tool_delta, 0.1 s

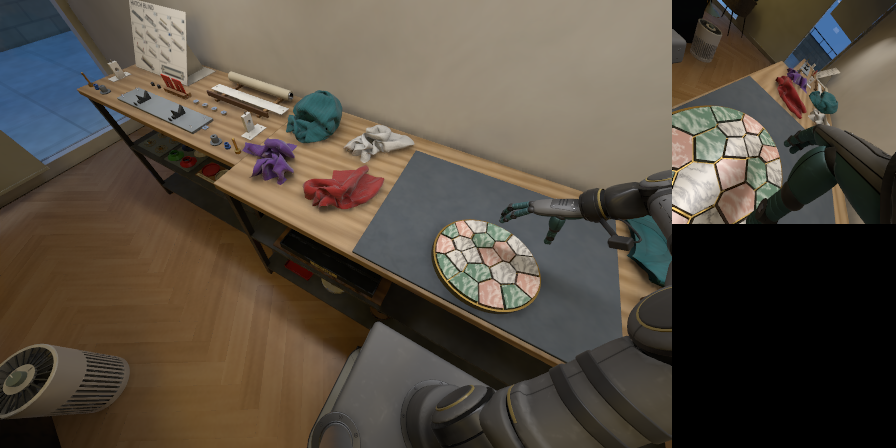R 446 483 320, 0 100 0, -78 0 63, 81, tips 13 -10 103, 18 89 104, 3 89 105. Base. Camera 636, 0 82 57, 100 0 0

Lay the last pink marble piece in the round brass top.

done
